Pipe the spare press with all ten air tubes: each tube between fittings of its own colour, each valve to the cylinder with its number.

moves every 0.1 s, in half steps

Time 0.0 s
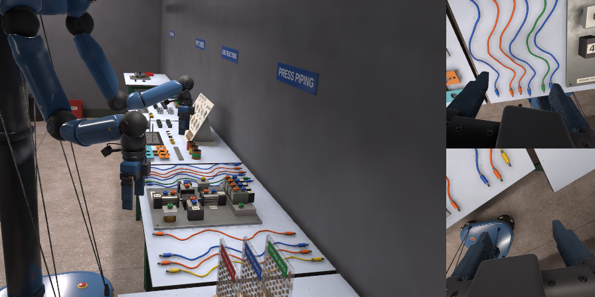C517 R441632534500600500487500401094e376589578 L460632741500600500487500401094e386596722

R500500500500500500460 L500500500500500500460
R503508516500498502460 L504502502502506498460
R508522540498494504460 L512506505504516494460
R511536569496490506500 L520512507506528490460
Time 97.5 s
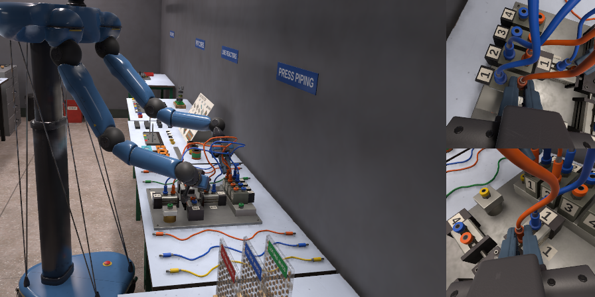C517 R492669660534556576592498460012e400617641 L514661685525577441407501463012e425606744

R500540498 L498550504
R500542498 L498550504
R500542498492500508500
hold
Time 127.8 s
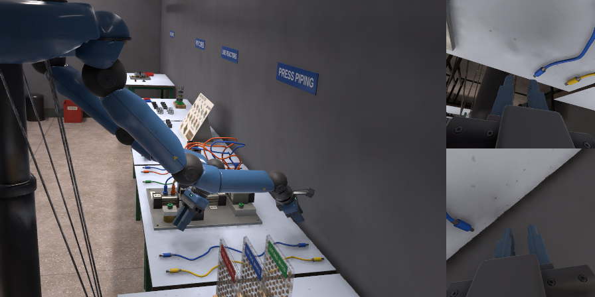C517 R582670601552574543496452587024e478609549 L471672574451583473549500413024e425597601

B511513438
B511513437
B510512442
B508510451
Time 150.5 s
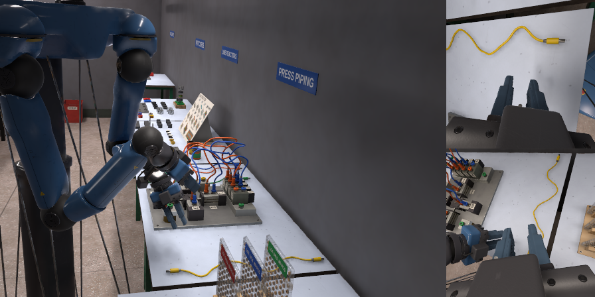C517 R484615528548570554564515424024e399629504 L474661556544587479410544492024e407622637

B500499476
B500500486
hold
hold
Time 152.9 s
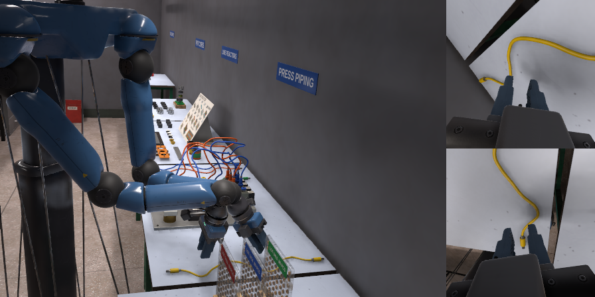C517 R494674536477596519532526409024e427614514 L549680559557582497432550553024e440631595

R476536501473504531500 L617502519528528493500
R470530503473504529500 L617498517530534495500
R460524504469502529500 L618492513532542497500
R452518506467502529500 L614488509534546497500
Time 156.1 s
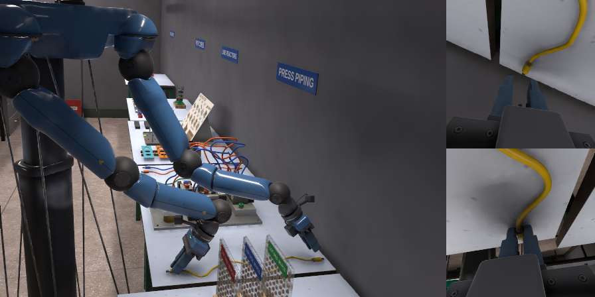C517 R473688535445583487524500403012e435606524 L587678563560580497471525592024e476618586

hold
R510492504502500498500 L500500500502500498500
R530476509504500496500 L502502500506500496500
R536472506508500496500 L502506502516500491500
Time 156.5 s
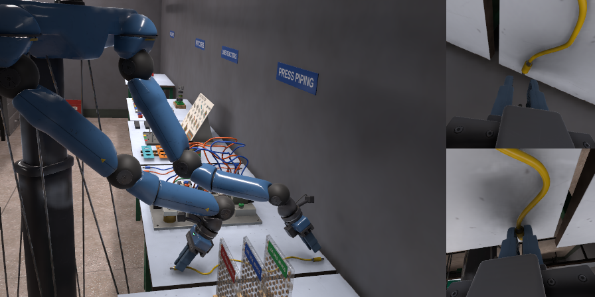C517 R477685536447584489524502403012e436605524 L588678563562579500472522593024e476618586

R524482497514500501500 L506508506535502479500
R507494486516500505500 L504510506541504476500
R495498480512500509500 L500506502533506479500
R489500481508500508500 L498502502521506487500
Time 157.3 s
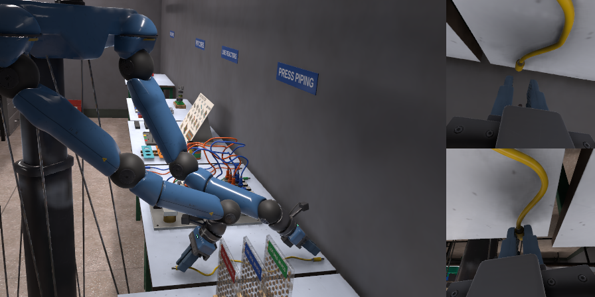C517 R477684533443582497523513404012e440602520 L588680565575564518477500597024e473619582

hold
hold
R498498498 L500498500
L500498500
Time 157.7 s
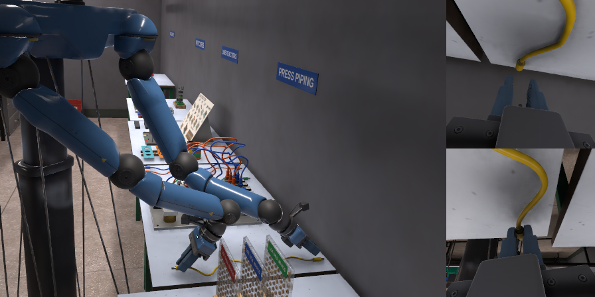C517 R477684532443582498523513404012e439603520 L588680564575564518477500597024e473619582

hold
hold
L504510498
L510520498
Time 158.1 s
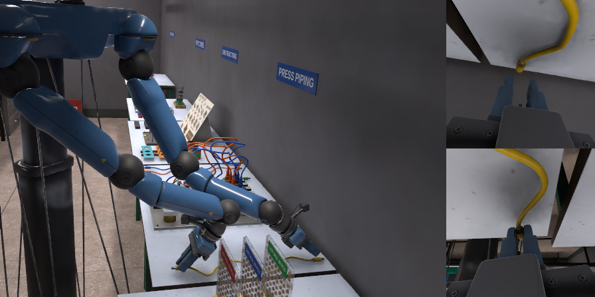C517 R477684532443582497523513404012e439603520 L589682564575564518477500597024e474618582

L512524499498502500500
L512524499
L510520500
L508512500
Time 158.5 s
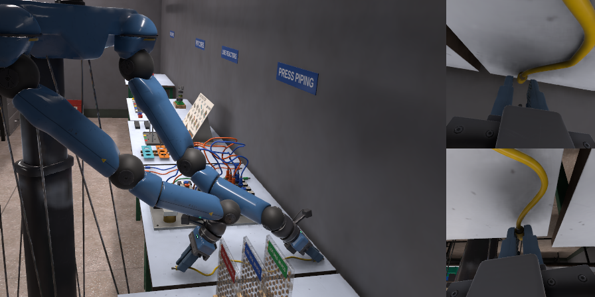C517 R477684532443582497523513404012e439603520 L591686564575564517478501598024e480614580

L504510500
L502506502
hold
hold
hold
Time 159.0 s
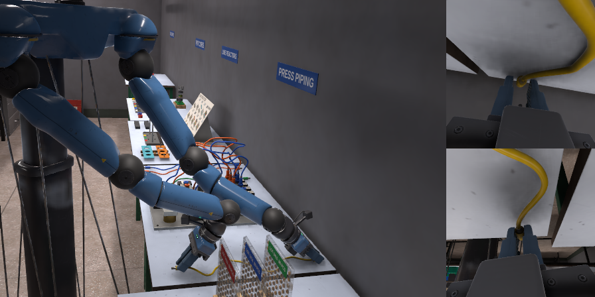C517 R477684532443582497523513404012e439603520 L592688564575564516478501598024e482613580

L500500498500500500476
hold
hold
hold
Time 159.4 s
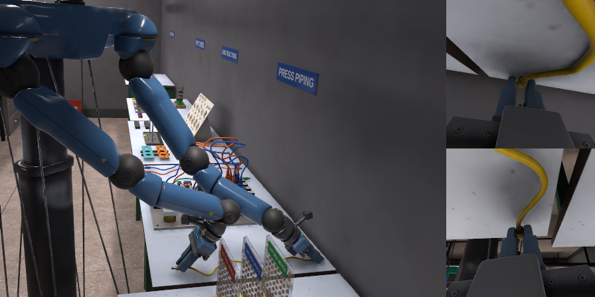C517 R477684532443582497523513404012e439603520 L592688564575564516478501598013e482613579

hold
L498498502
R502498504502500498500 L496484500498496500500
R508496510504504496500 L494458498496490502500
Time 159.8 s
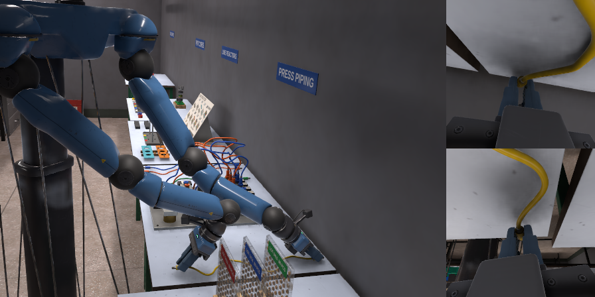C517 R477684533443582499523514404012e439603520 L592685564574565518476502597012e481614580

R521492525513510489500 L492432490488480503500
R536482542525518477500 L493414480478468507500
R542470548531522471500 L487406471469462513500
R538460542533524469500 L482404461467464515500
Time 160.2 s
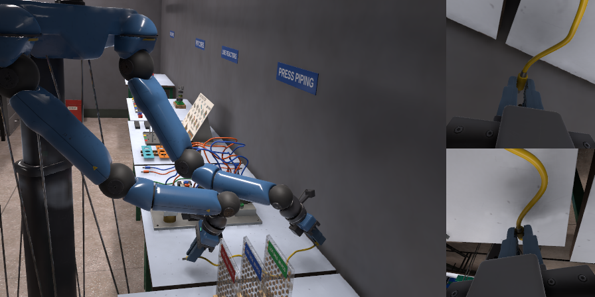C517 R486679542460589521514528405012e433609517 L589666559565573521453516587014e478615579

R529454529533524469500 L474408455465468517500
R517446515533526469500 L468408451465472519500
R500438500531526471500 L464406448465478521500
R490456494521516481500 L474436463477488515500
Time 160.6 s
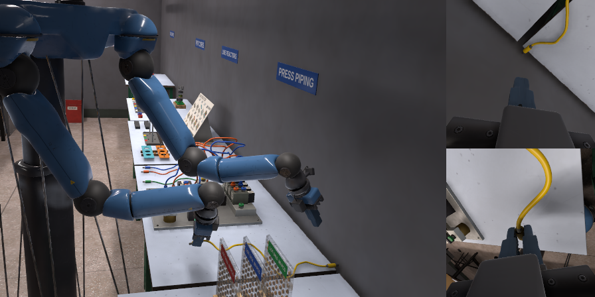C517 R488666544487588546505547412012e418620511 L582646548551585512436528571000e481612575

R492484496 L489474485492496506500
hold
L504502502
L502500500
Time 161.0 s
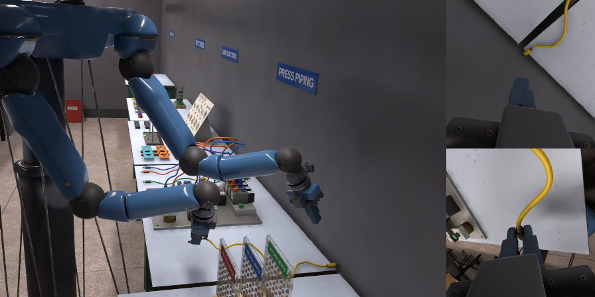C517 R488666544488587548505549413012e415622510 L582645548549586511434528570000e482611575

L498498500
hold
R498502502500498500500 L498502502502502498524
R495520512496488506500 L502522508508510492500
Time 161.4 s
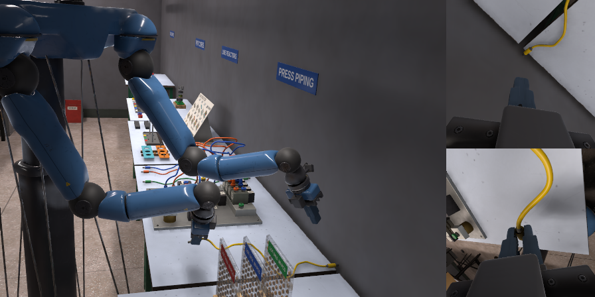C517 R487667544486587547506548413012e415622510 L581646548551586511436528571000e481612575

R493542520491476514500 L503544516517520489500
R485554513491468524500 L501556524523528485500
R474556501491466530500 L501560526527532481500
R464546488493470530500 L499560526529534481500
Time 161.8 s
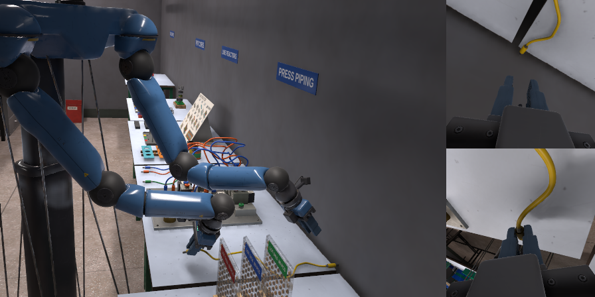C517 R483678546460584536518546413012e427614514 L582659553563576513457520588024e474618579

R459532478495472530500 L495556524531534483500
R455524474497474528500 L493552524533532485500
R449518472499476524500 L493542520529526487500
R447514472499478520500 L495532516520520491500
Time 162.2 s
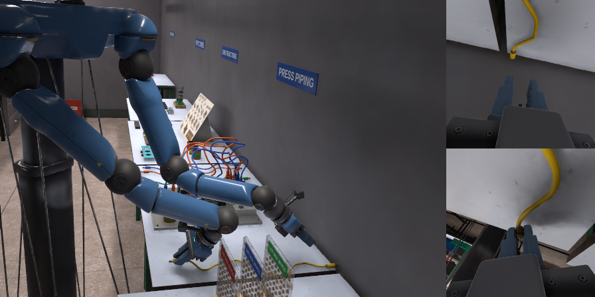C517 R472684540438574525525549417012e437605516 L581669558574566514479503598024e466623583

R465506480499486512500 L498516510512512495500
L498504504
L498500500
hold
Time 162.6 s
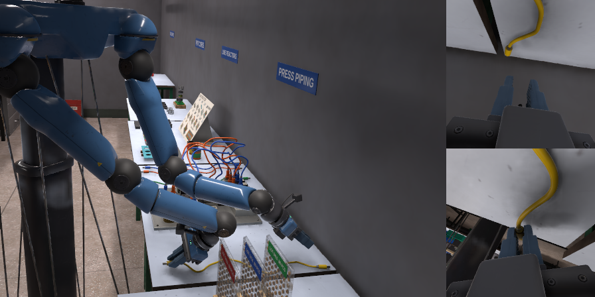C517 R470684539434572522527550418012e438605516 L580671559575564513483500598024e464624584

R500500500 L502500500
L510512494500504500500
L521526487500508500500
L527530485500510500500
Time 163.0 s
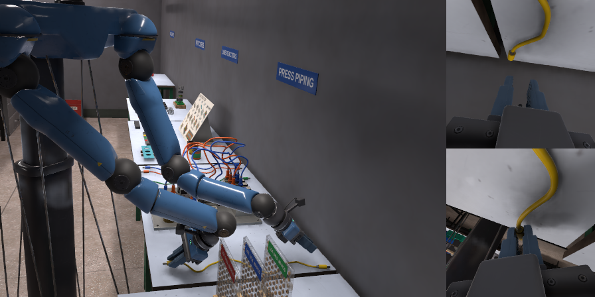C517 R470684539434572522527550418012e438605516 L584675557576564511486500599024e467622583

L527532485500510500500
L525532483498510500500
L525532483500510500500
L526532489500508500500
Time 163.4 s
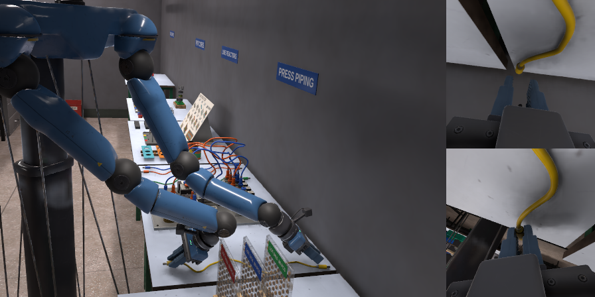C517 R470684539434572522527550418012e438605516 L590682553577564505494500600024e474618580

L526532495
L520524499
L512514501
L506510500
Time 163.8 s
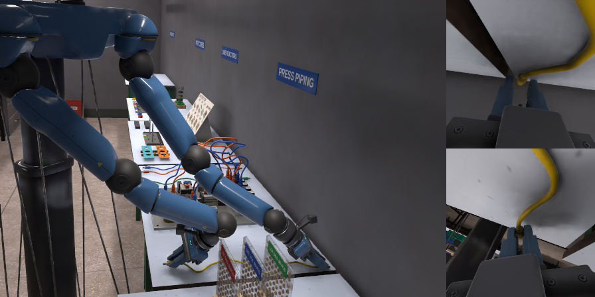C517 R470684539434572522527550418012e438605516 L594687553577564504495500600024e483611577

L502506500
hold
L500500500
hold
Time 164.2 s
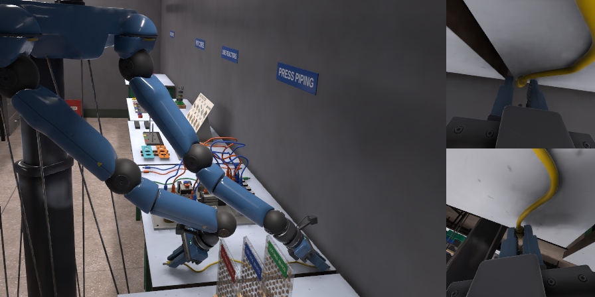C517 R470684539434572522527550418012e438605516 L594688553577564504495500600024e485609577

hold
L500500500500500500476
hold
hold
hold
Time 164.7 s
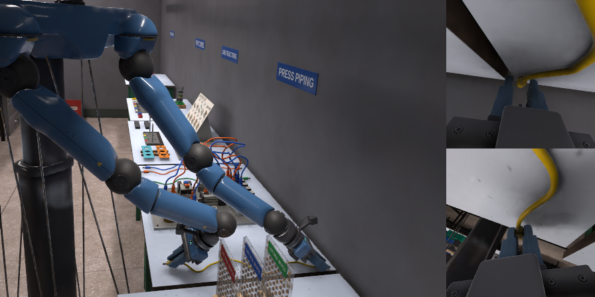C517 R470684539434572522527550418012e438605516 L594688553576564504495500600021e485609577

hold
hold
L500496500
R508496504502502496500 L500474502498496500500
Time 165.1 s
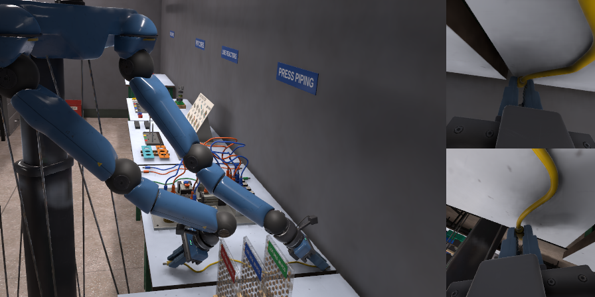C517 R470684539435572522527550418012e438605516 L594687553576564504494500600012e485609577

R520492511502504492500 L500446502494490502500
R543478526507510482500 L508418504484476503500
R566464539511516470500 L520398505474464505500
R570456539513518467500 L518390499470460507500
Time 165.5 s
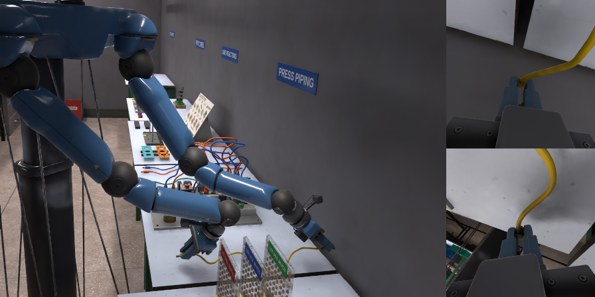C517 R481678545450581532528550418012e435607516 L597668554573568510474515595012e481613578

R565452535513520467500 L509388488468462511500
R551448524515522469500 L493390476465468513500
R536448512517522471500 L481394467465474515500
R514450497515524473500 L470398459465478517500
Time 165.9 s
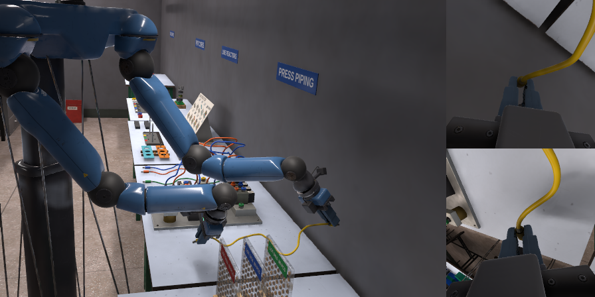C517 R492667549477585547527552419012e427614513 L595644548563577506451534580012e484610576

R493452482515526475500 L460402448467484519500
R465458470513526479500 L453410438471492519500
R442462461513526485500 L447418432473496519500
R422466459511526488500 L443428429475500519500
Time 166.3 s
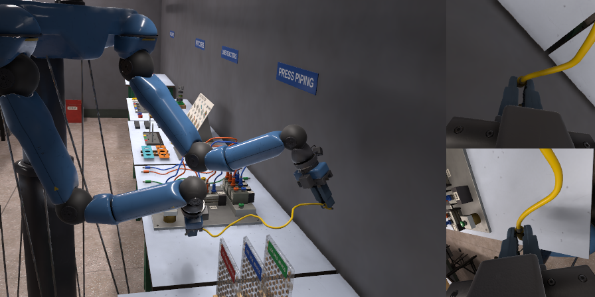C517 R482657542501582557518556419012e407625508 L583625534551585492441542568012e487606572

R408468460506526492500 L441434423477504519500
R399470466504524496500 L439444423479506519500
R395474469504524498500 L437452421481510519500
R395478473500526502500 L434464415481514521500
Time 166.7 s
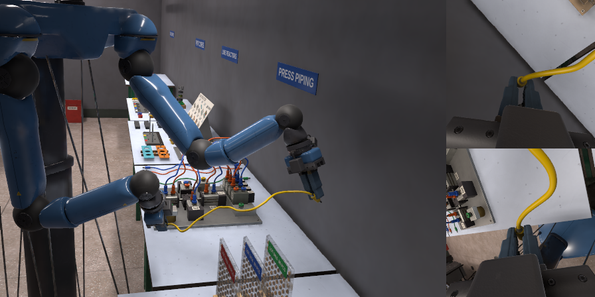C517 R460651535515580558504558419012e380631507 L569613517537589476438544566012e488602566

R399480476496528504500 L430472409481514523500
R417488472494530504500 L424486407481514527500
R441498469490534504500 L422500409483516527500
R469508471488530501500 L433512427487514523500
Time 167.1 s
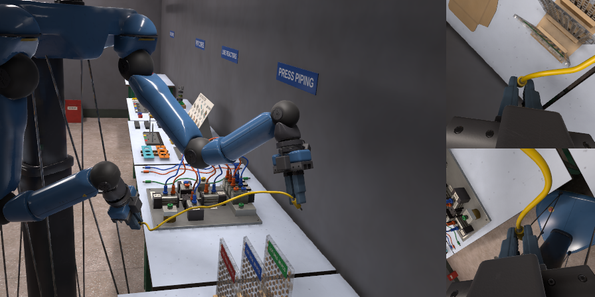C517 R444648529527584548483553417012e357630509 L552611497516591461438540567012e487599560

R491512474488522499500 L452516450489508520500
R501508484492514500500 L475512475493504512500
hold
hold
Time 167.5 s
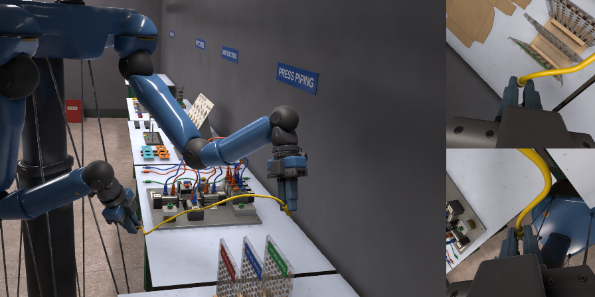C517 R444650526531586542476549416012e352629509 L547613493509590458437538568012e486600558

hold
L500500500
hold
R500500500
hold
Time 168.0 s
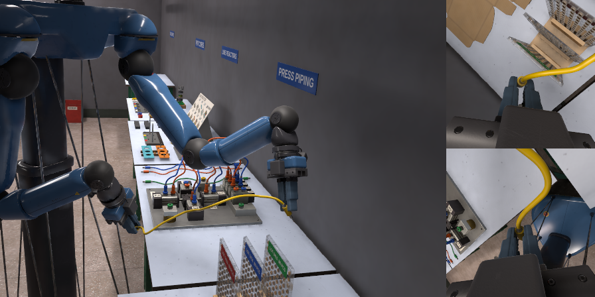C517 R444650526531586542476549416012e352629509 L547613493509590458437538568012e486600558

hold
hold
B499503503
B497507507
B495513512
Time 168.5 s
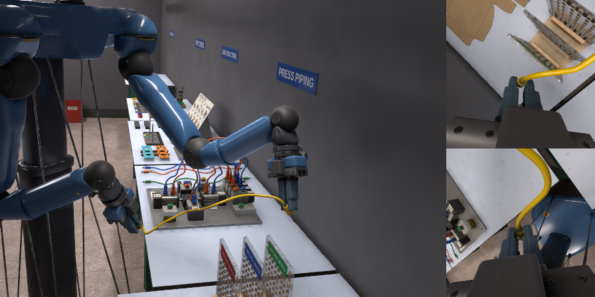C517 R444650528530585542477550416012e353629510 L548613495509590458436538567012e486600561

B494518518
B492523523
B490527527
B488532531
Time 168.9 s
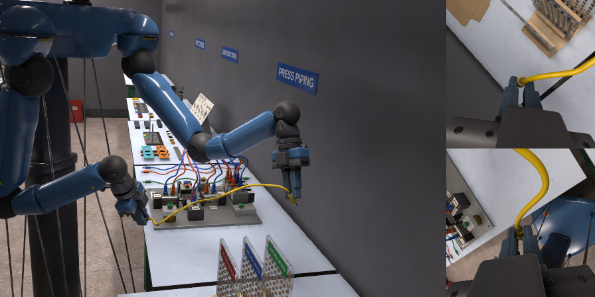C517 R449650542527586544483549415012e358629519 L554613517512590459432538563012e488600578

B487536535
B485539539
B484541542
B483544545
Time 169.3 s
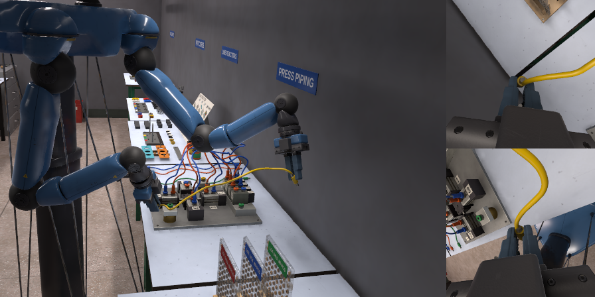C517 R454650568522586547493549413012e367629534 L562613555517590460425538554012e489600608

B482547547
B481549549
B480550550
B480550551
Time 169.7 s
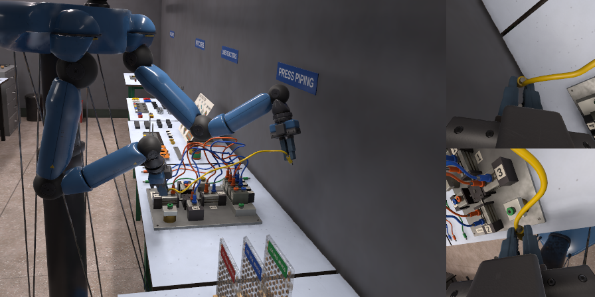C517 R456650602514586550506549413012e375629554 L565613605523590463418538542012e484600646

B480550551
B480550551
B481550550
L498498498 B481548549
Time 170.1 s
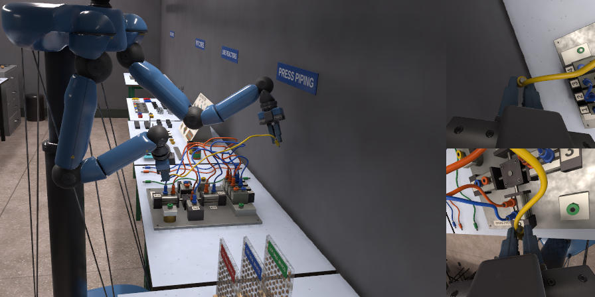C517 R452650637506586551520549415012e380629577 L559613657528590467412538529012e473600685

B482546546
B483544544
B485541541
B486538539
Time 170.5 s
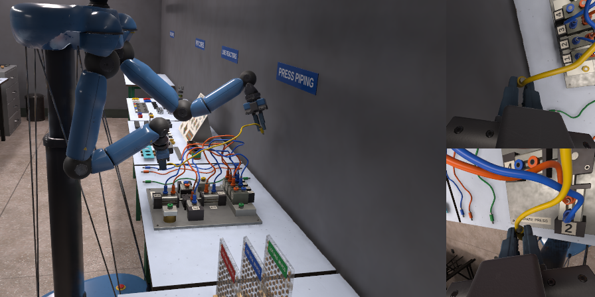C517 R444650666499586552532549419012e381629597 L547613702533590471409538516012e459600717

B487535535
B488531531
B490526526
B492521522
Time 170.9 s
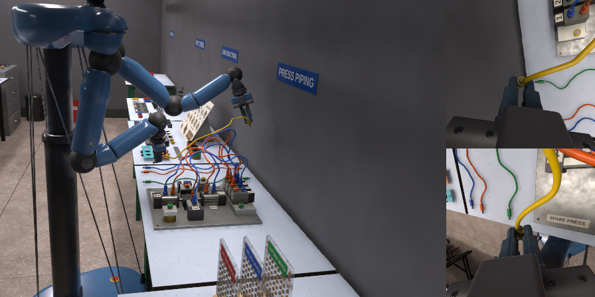C517 R436650687494586551539549422012e380629611 L535613732535590475408538507012e446600738

B494517517
B496512511
B498507506
hold
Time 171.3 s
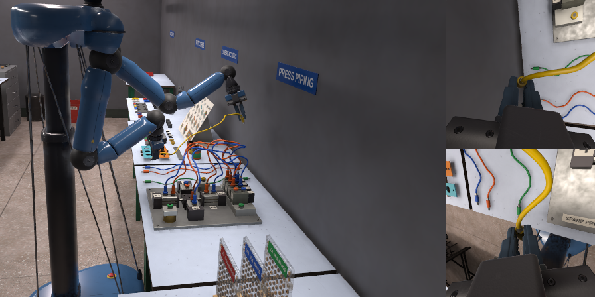C517 R433650694492586551542549424012e380629617 L530613743536590476408538504012e440600746

hold
hold
hold
hold
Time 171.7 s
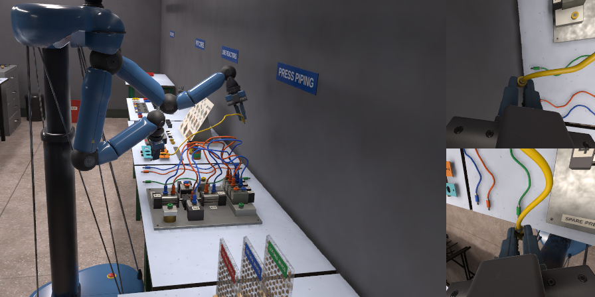C517 R433650694492585551542549424012e380629617 L530613742536590476408538504012e440600746

hold
hold
hold
hold
